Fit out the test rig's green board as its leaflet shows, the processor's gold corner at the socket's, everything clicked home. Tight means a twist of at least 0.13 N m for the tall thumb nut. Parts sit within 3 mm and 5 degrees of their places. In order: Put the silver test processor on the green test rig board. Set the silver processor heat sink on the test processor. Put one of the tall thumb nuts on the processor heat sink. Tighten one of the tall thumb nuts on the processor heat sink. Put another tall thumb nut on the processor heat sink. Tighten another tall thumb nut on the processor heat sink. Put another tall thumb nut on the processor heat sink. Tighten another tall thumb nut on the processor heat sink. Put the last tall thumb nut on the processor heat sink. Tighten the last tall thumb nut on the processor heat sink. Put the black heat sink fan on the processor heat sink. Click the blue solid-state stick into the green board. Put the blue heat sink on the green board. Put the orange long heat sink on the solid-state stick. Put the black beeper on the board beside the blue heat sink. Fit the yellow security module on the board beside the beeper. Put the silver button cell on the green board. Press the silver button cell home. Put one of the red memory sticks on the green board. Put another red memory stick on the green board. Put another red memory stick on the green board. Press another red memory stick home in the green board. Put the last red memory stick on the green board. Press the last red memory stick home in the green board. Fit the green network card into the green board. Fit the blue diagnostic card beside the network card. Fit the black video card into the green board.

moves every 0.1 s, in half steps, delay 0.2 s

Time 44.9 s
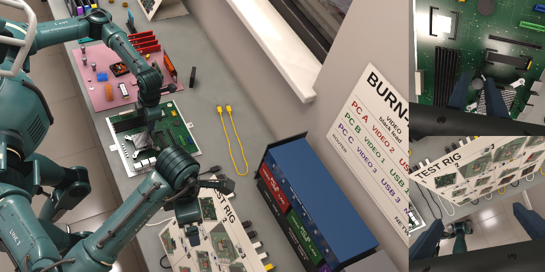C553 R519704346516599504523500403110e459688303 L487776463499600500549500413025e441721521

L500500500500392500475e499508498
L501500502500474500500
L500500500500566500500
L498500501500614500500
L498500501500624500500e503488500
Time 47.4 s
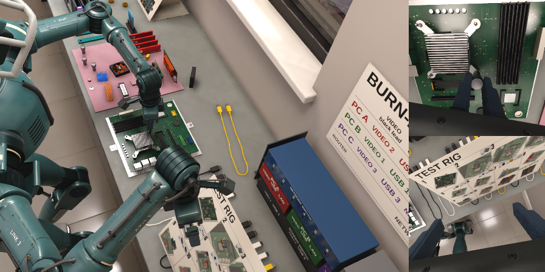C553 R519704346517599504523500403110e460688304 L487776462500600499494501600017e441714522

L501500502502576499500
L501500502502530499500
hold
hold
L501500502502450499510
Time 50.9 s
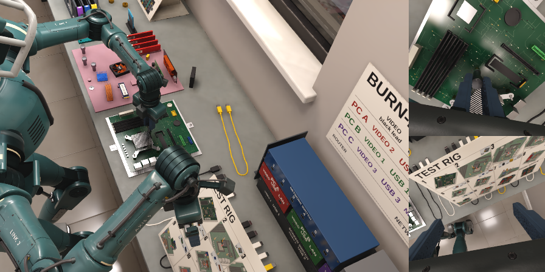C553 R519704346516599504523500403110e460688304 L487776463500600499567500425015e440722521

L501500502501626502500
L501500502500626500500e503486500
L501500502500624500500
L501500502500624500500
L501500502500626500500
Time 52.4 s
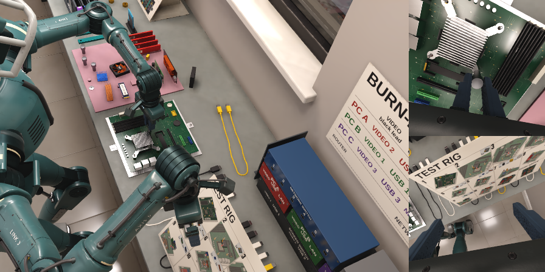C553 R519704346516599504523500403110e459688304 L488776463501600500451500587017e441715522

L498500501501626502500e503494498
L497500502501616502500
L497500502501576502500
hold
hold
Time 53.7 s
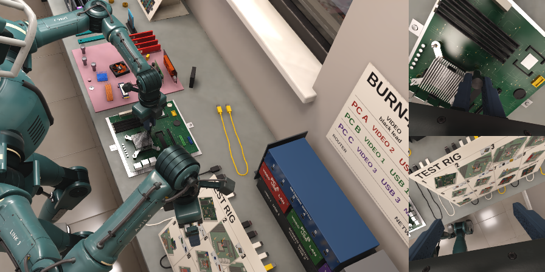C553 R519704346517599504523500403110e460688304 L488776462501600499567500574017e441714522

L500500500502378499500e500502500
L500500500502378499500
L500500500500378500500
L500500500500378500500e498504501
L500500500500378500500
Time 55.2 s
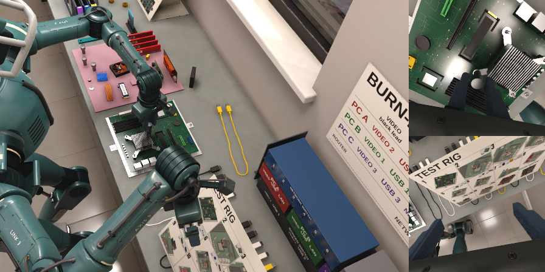C553 R519704346516599504523500403110e460689304 L487776463500600500436500423025e441719521

L500502500500378500500
L500500500502378499500e497506502
L500500500500378500500
L499500498500378500500
L500500500500378500500
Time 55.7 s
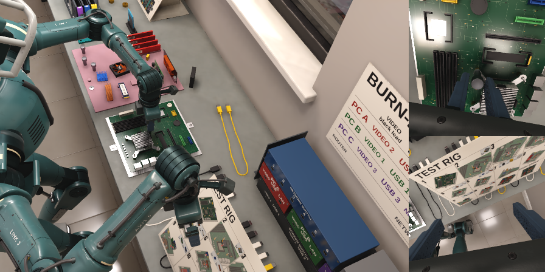C553 R519704346516599504523500403110e460689304 L487776463499600500540500408025e440722521

L500500500502394499475e499508498
L500500500502474499500
L500500500500564500500
L500500500498614501500
L498500501498622501500e501484504
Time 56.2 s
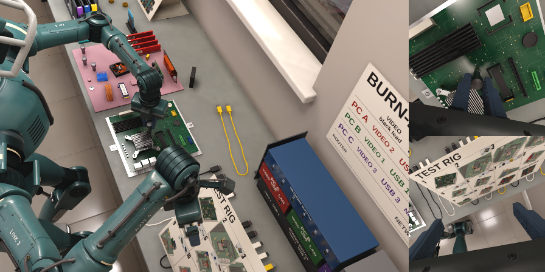C553 R519704346517599504523500403110e460688304 L488776463500600500595500468018e440724521

L498500501500622500500
L498500501500622500500
L498500501500624500500
L498500501501624502500
L498500501501622502500e503484500
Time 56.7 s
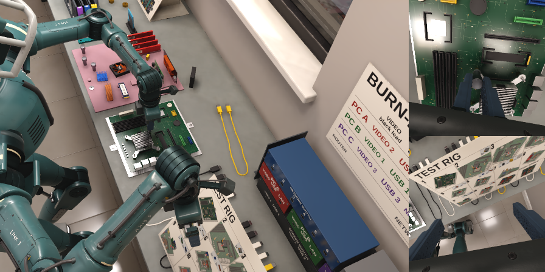C553 R519704346516599504523500403110e460689304 L488776463500600500519500402016e441721521

L498500501501622502500
L498500501501622502500
L500500503501622502500
L500500503501622502500
L500500503501622502500e501488502
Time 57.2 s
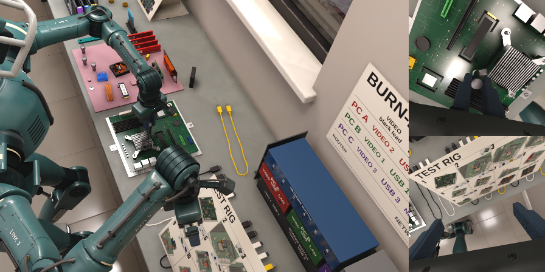C553 R519704346517599504523500403110e460688304 L487776463500600500421500438017e441719522

L500500503501624502500
L500500503501624502500
L500500503501622502500
L500500503501622502500e503490498
L500498503501622502500
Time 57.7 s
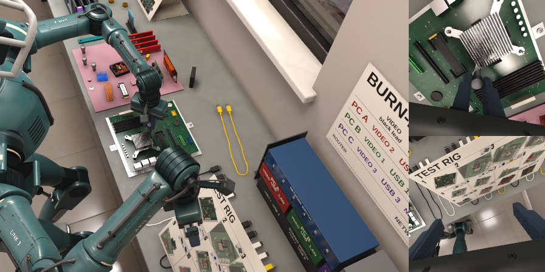C553 R519704346516599504523500403110e460689304 L487776462501600500409501542017e441717522

L500498503501622502500
L500498503503622500500
L500498503502624499500e503490498
L500500503500626500500
L501500502500618500500
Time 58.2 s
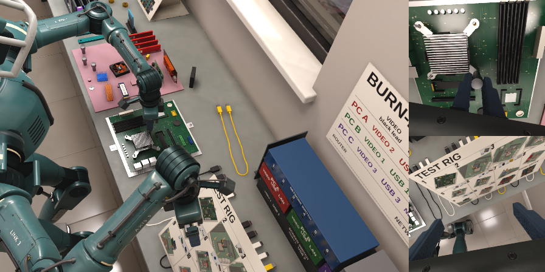C553 R519704346516599504523500403110e460688304 L487776463500600500495500600017e441715522

L501500502500576500500
L501500502500532500500
hold
hold
L501500502502502499510
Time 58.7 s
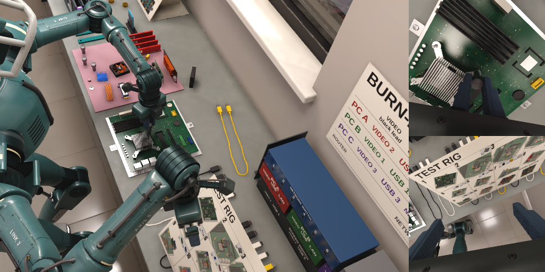C553 R519704346517599504523500403110e460689304 L487776463500600499566501575017e441714522

L501500502502502499509
hold
hold
L499496498
L497482502500498500500
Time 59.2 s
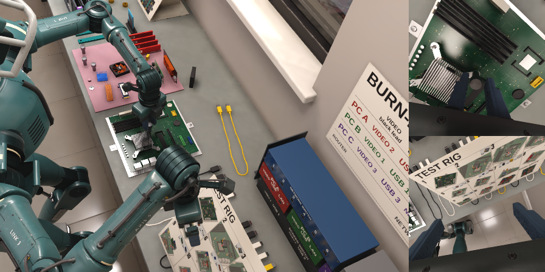C553 R519704346516599504523500403110e460689304 L487776463501600500567500574026e441714522

L493466511500488500500
L475462532498458501500e475476530
L456468557498428501505e449476555
L434478582500406500500
L421486597501396502500
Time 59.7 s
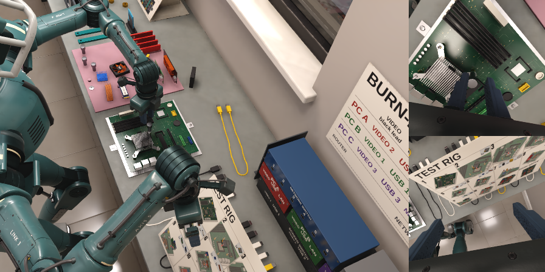C553 R519704346516599504523500403110e460689304 L484770467500600500551500586027e439711525

L416492604501392502500
L415500606498392501500
L415504606500392500500e369494554
L415508606501392502500
L416510604501394502500
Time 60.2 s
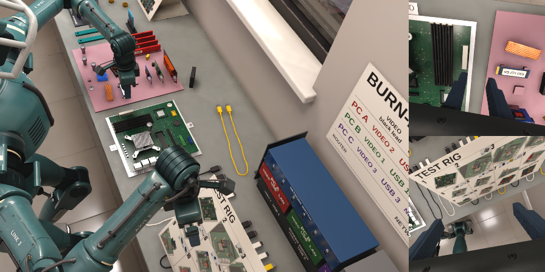C553 R519704346516599504523501403110e460689304 L463768493501600499461501592031e412710544

L416512604498394501500
L417514605500394500500
L419516604501392502500
L425518596501394502500
L435520583501402502500
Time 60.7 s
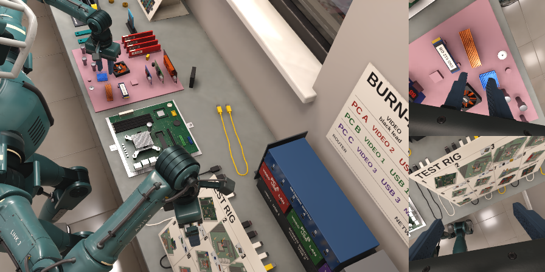C553 R519704346516599504523500403110e460689304 L441771520501600499402501520031e375709550

L453522560500432500500
L470520536500462500500
L485514517
L496506505501496502500
hold
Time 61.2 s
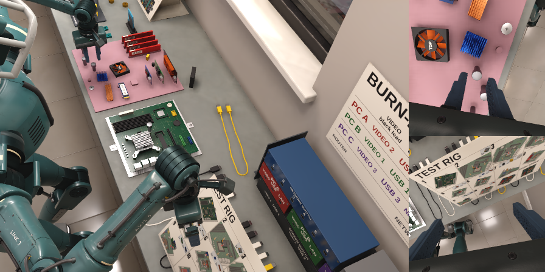C553 R519704346516599504523500403110e460689304 L428776536501600499409501458031e355708545

hold
L500516500
L500532500
L500540500
L502534499
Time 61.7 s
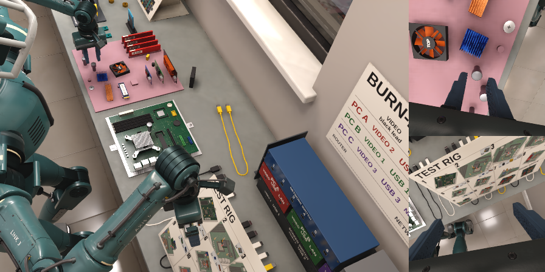C553 R519704346517599504523500403110e460689304 L428778537500600500409500458031e355708545

L500520500
L500506500
hold
L500500500500500500469
hold
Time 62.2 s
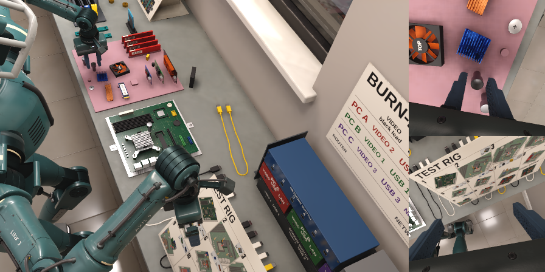C553 R519704346517599504523500403110e460689304 L429784537500600500409500458031e357708546

hold
hold
hold
hold
L502480496500492500500
L505460491500480500500
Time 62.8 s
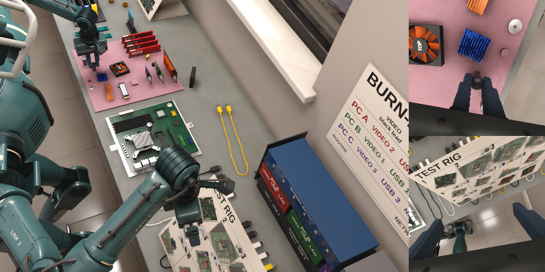C553 R519704346517599504523500403110e460689304 L429784537500600500409500458017e357708546

L517448469500456500500
L528448445500434500500
L541452420500422500500
L549458401500418500500
L554466390500418500500e609502519
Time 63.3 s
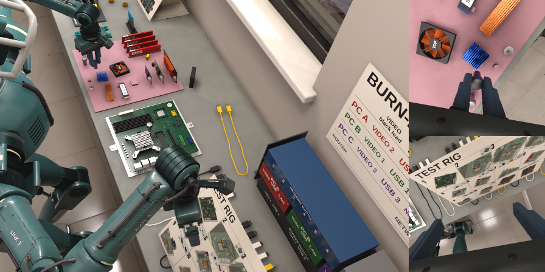C553 R519704346517599504523500403110e460689304 L433773528501600500430501428017e359708546

L555472389500418500500e621496512
L554478387500418500500e631496502
L553484385500418500500e640500487
L554486384500418500500e643496475
L556486386499418498500
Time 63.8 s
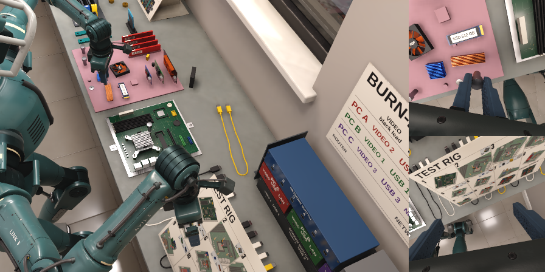C553 R519704346516599504523500403110e459688303 L446765500500600501495501400017e387708550

L556490383499418498500
L556494383499418498500
L556498383500418500500e622496423
L556502383500418500500
L556508383499418498500
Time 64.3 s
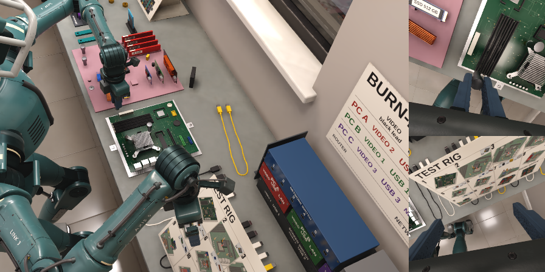C553 R519704346517599504523500403110e460688304 L461763470499600501563501422017e423708538

L554514384499418498500
L550522398499420498500
L542530414499426498500
L528536445499450498500
L516534472499474498500e513514472
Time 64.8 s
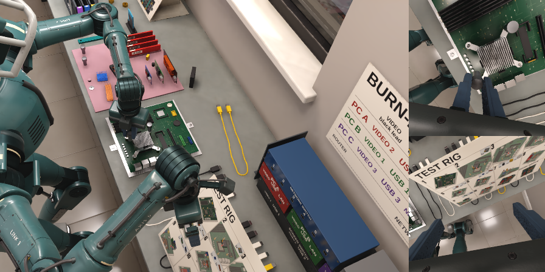C553 R519704346517599504523500403110e460688304 L474766441498600500599502483017e448710513

L507524492499490498500
hold
hold
L500500500
hold
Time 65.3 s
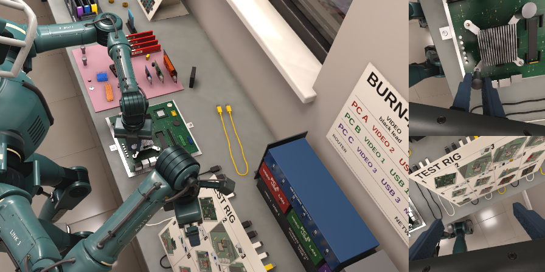C553 R519704346516599504523500403110e460689304 L477772435499600499600501501017e452713506

L500504500502500499500
L500508500500500497500
L500512500
L501514502
L498516501
L498514501
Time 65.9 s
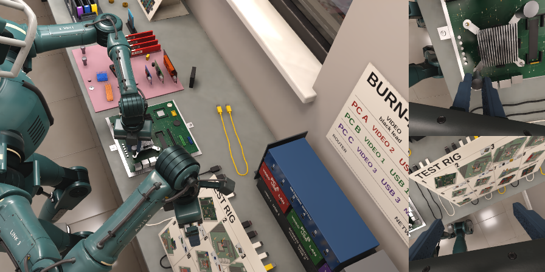C553 R519704346517599504523500403110e460689304 L477774435500600500600500501017e452714506

L500508500
hold
hold
L500500500500550500500
L500500500500598500500
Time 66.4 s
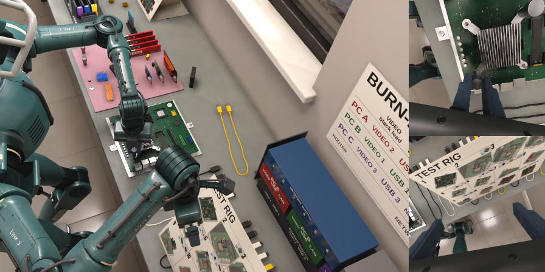C553 R519704346517599504523500403110e460689304 L477776435500600499600500501017e452715506

L500500500500622500500e502488499
L500500500500622500500
L500500500500624500500
L501500502500624500500
L501500502500624500500e502488499
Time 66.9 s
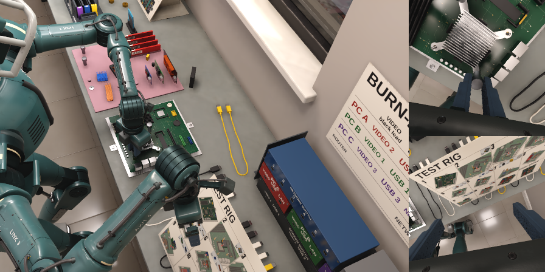C553 R519704346517599504523500403110e460688304 L477776435500600500564500424017e452714506

L501500502500622500500
L501500502500624500500
L501500502500624500500
L501500502500624500500e502492496
L501500502500624500500
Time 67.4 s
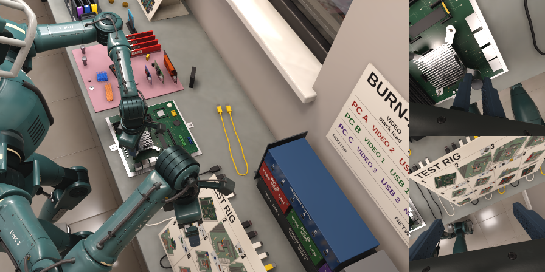C553 R519704346516599504523500403110e460689304 L477776435500600500460500408017e452712506

L501500502500624500500
L501500502500622500500
L501500502500622500500e502492496
L501500502500624500500
L501500502500624500500
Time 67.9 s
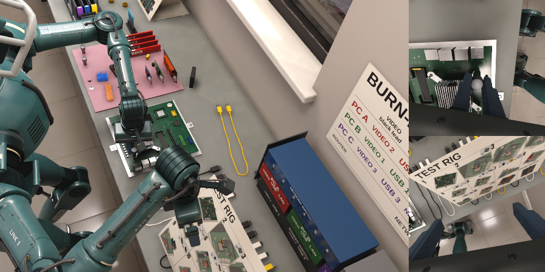C553 R519704346516599504523500403110e459688303 L477776435500600500400500494017e452711506

L501500502500624500500
L501500502500624500500e502492496
L501500502500624500500
L501500502500624500500
L501500502500624500500
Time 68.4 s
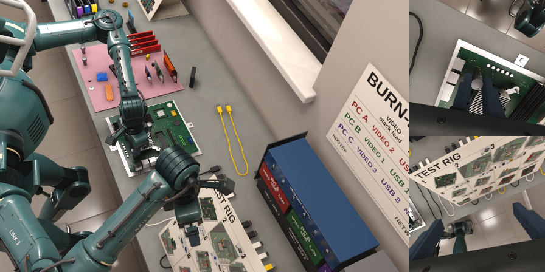C553 R519704346516599504523500403110e459688303 L477776435500600500451500587017e452710505

L501500502500624500500
L501500502500624500500e502490499
L501500502500622500500
L501500502500614500500
L501500502500574500500
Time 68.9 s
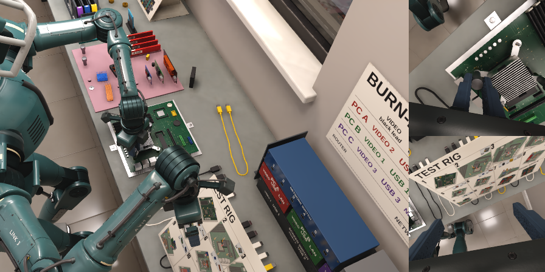C553 R519704346517599504523500403110e459688303 L477776435500600499556501583017e452709505

L501500502502530499500
hold
hold
L501500502500450500510
L501500502500400500508e500498500
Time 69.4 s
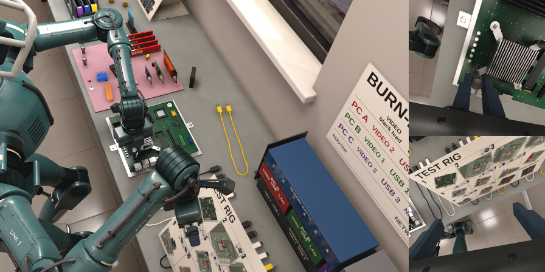C553 R519704346517599504523500403110e460689304 L477776435500600500586500550017e452709505

L500500500502376499500
L499498498502376499500
L499500498500376500500
L500500500500376500500e500502500
L500500500500374500500
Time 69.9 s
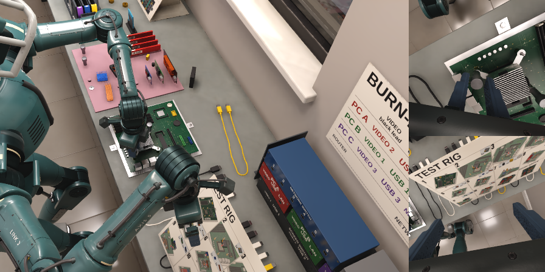C553 R519704346516599504523500403110e460688304 L477776435500600500515500599025e452709505

L500500500500374500500
L498500501500374500500e500502500
L498500501500376500500
L500500500500376500500
L500500500500376500500e500502500
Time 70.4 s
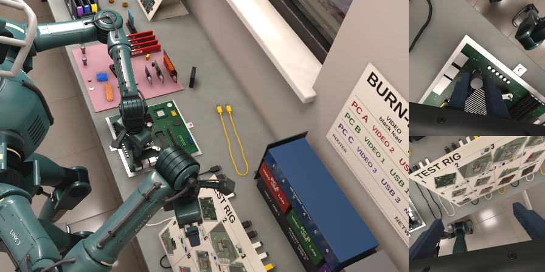C553 R519704346516599504523500403110e459689304 L477776436500600500417500556025e452710505

L500502500500374500500
L500500500502374499500
L500500500500376500500e500502500
L500500500500376500500
L500500500500376500500
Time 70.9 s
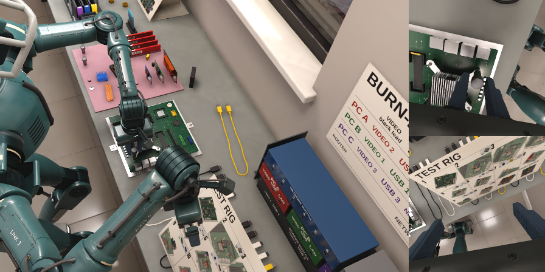C553 R519704346517599504523500403110e460689304 L477776436500600500414500450025e452711506

L500500500500374500500
L500500500500374500500e498506501
L500500500500376500500
L500500500502376499500
L500500500502374499500e500504500
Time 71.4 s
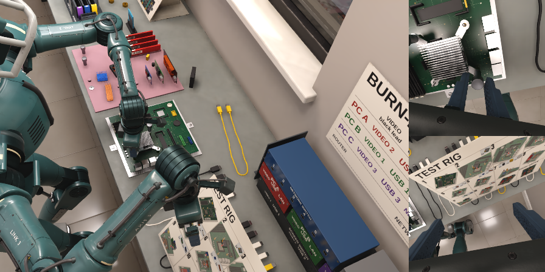C553 R519703346517599504523500403110e460689304 L477776436499600500508500400025e452713506

L500500497499374498500
L499500498499392498475
L500500500500476500500
L500500500500566500500e502490499
L500500500500614500500
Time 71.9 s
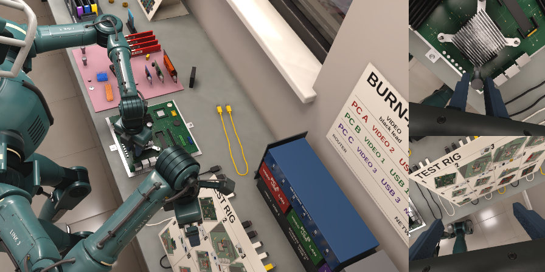C553 R519704346516599504523500403110e460689304 L477776435500600500588500453019e452715506

L500500500501624502500
L500500500501626502500
L498500501501626502500e502488499
L498500501501624502500
L498500501501624502500
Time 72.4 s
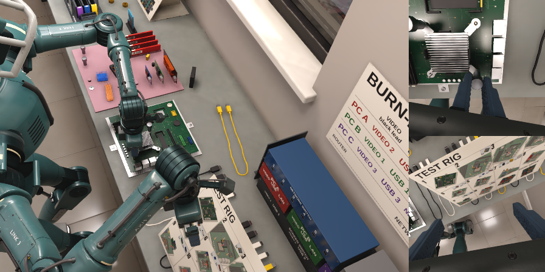C553 R519704346517599504523500403110e460689304 L477776435500600500507500400017e452713506

L498502501501626502500
L500502503501626502500e502492496
L500502503501626502500
L500502503501626502500
L500502503501624502500
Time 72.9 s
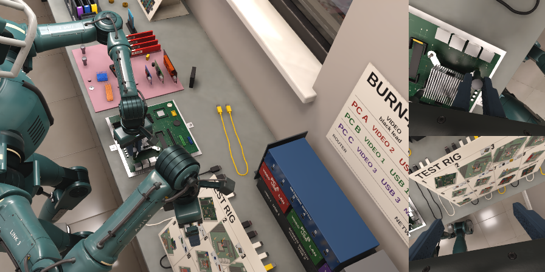C553 R519704346517599504523500403110e460689304 L477776435500600500413500450017e452711506

L500502503503624500500e502490499
L500502503502624499500
L501502502500626500500
L501502502500626500500
L501502502502626499500e502490496
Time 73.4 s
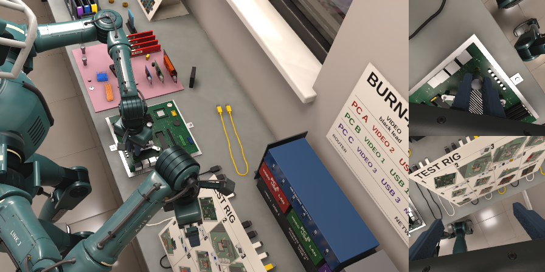C553 R519704346516599504523501403110e460689304 L477776435500600500417500556017e452710505

L501502502500624500500
L501502502500624500500
L501502502500624500500
L501502502500626500500
L501502502500626500500e500496500
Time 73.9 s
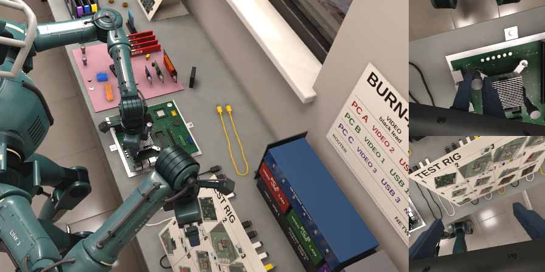C553 R519704346517599504523500403110e460689304 L477776435500600500515500599017e452709505

L501502502500616500500
L501502502500576500500
hold
hold
hold
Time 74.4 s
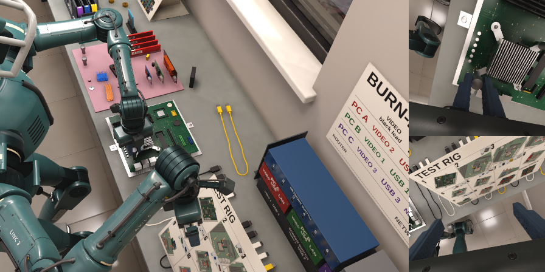C553 R519704346517599504523500403110e460688304 L477776435500600500587500550017e452709505

L501502502500450500510
L501502502502400499508e502498496
L501502502502376499500
L499498498500374500500
L499498498500374500500e500504500
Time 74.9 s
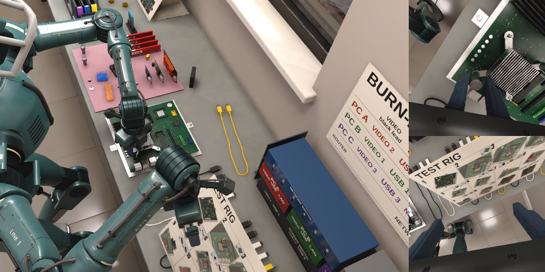C553 R519704346516599504523500403110e460689304 L477777436500600500557500582025e452709505

L500500500500374500500
L500500500499376498500e500498500
L500500500499376498500
L500498500500376500500
L500500500500374500500
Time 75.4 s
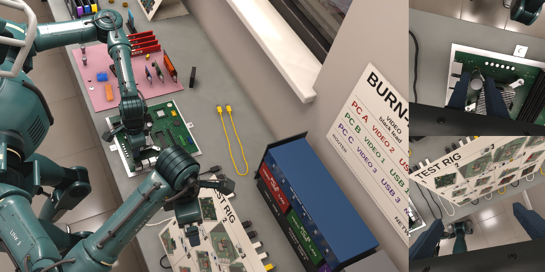C553 R519704346516599504523500403110e460689304 L477777436500600500450500587025e452710505

L500500500500374500500e500500500
L500500500500376500500
L500500500500376500500
L499502498500374500500e500504500
L500500500500374500500
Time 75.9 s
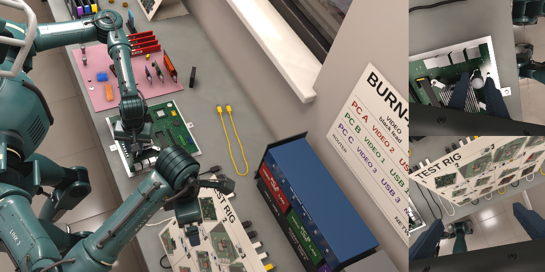C553 R519704346517599504523500403110e460688304 L477776436500600500400500493025e452710506

L500498500500376500500
L500500500500376500500e500502500
L500500500500376500500
L500500500500374500500
L500500500500374500500
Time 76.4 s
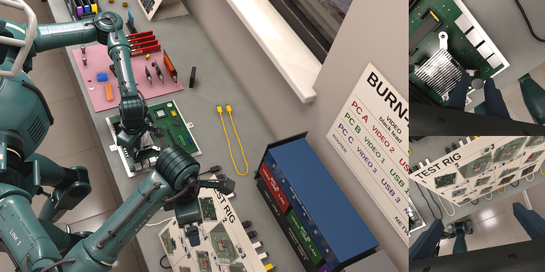C553 R519704346516599504523500403110e460688304 L477776436500600500463500407025e452712506

L500500500500376500500e500502500
L500500500500376500500
L500498500502374499500
L500500500500390500475
L500500500500474500500
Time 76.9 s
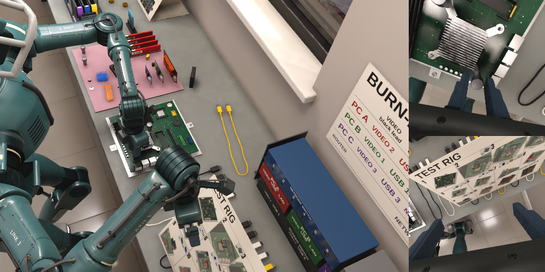C553 R519704346516599504523500403110e460689304 L477776436500600500567500426025e452713506

L500500500500566500500e500492503
L500500500500616500500
L500500500500624500500
L500500500500624500500
L498502501500626500500e502490496
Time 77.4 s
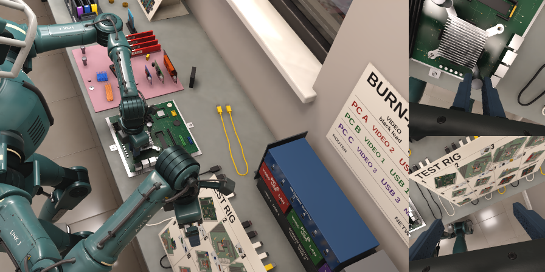C553 R519704346517599504523500403110e460689304 L477776435500600500549500413017e452713506

L498502501500626500500
L498502501500624500500
L498502501500624500500
L500502503501626502500e502492499
L500502503501626502500
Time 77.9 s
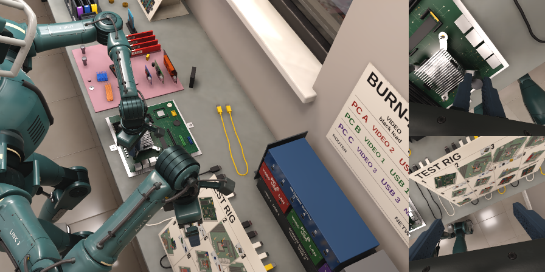C553 R519704346516599504523500403110e459688303 L477776435500600500444500417017e452712505

L500502503501624502500
L500502503501624502500
L500502503501624502500e502492496
L500502503501624502500
L500502503501626502500
